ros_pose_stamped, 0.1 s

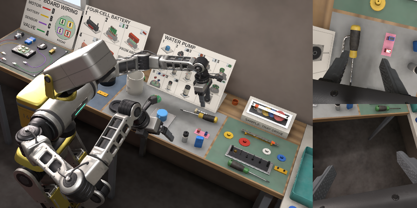R 435 -1 350, 38 44 -82, 92 -12 37, 110. L 509 514 150, 30 2 -95, -10 -99 -5, 56. Base. Camera 698 -946 1381, -21 71 -67, 92 37 11
right_pose: {position: {x: 0.4348, y: -0.0012, z: 0.3498}, orientation: {x: -0.683, y: -0.665, z: -0.303, w: 0.025}}
right_gripper: {position: 0.1100}
left_pose: {position: {x: 0.5088, y: 0.5139, z: 0.1502}, orientation: {x: -0.987, y: 0.053, z: -0.152, w: 0.019}}
left_gripper: {position: 0.0560}
base: {forward: 0.0000, left: 0.0000, turn_left: 0.000}

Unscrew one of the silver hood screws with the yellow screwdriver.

right_pose: {position: {x: 0.4347, y: -0.0012, z: 0.3498}, orientation: {x: -0.683, y: -0.665, z: -0.303, w: 0.025}}
left_pose: {position: {x: 0.5052, y: 0.5237, z: 0.1233}, orientation: {x: -0.990, y: 0.040, z: -0.137, w: 0.018}}
left_gripper: {position: 0.0480}
base: {forward: -0.0002, left: 0.0000, turn_left: 0.000}
